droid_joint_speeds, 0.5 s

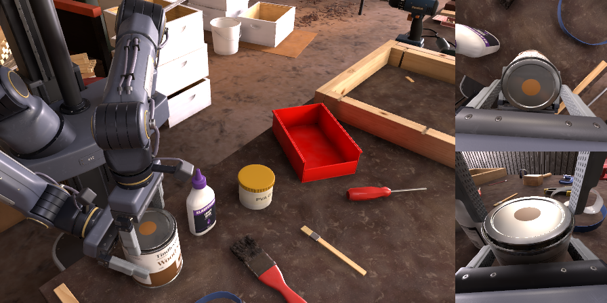R joints 28 49 14 119 137 46 -18, 557 -154 62, 82 47 -31, 50 -87 0, 105. L joints -37 73 3 37 -20 83 72, 553 -156 130, 1 0 -100, 50 -87 0, 103. Torso joints 504. Camera 973 -369 663, -54 56 -63, 73 69 -2

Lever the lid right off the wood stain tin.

[0.00, 0.01, 0.00, -0.01, 0.00, 0.00, 0.00, 0.20, 0.03, -0.15, 0.00, 0.25, 0.01, -0.13, 0.02, 0.20, 0.000]
